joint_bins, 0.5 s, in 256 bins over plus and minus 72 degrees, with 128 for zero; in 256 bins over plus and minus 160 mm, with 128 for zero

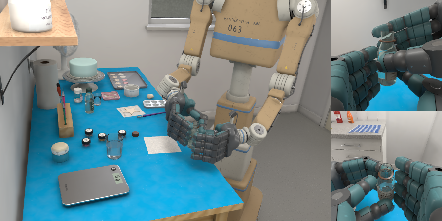R joints 24 0 72 62 -47 26, 695 0 165, 63 72 -31, 75 -66 -1, 35, tips 0 -34 180, 43 27 184, 14 27 184, -14 27 184, -43 27 184. L joints 24 0 50 115 -40 -30, 695 14 123, 73 -68 1, -68 -73 -1, 31, tips 0 31 180, 43 -26 183, 14 -26 183, -14 -26 183, -43 -26 183. Torso joints 680. Camera 1689 342 730, -82 -38 -42, -45 89 7

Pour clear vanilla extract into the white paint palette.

128 128 128 128 128 128 53 128 128 128 128 127 127 128 127 127 128 128 128 128 128 128 128 128 128 128 128 128 58 128 146 133 128 118 130 128 118 130 128 118 130 128 118 130 128
